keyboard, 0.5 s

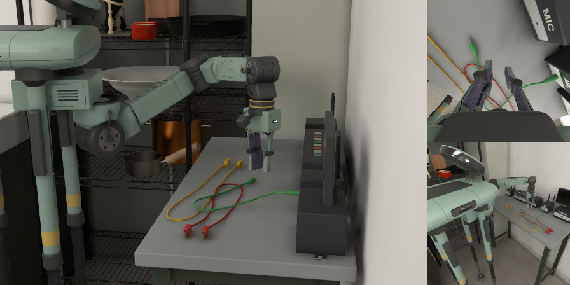R 120 469 1463, 0 100 -1, 71 0 -71, 25. Base. Camera 1426, 0 27 96, 100 1 0

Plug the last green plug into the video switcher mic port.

> a19 f27 w53 q18
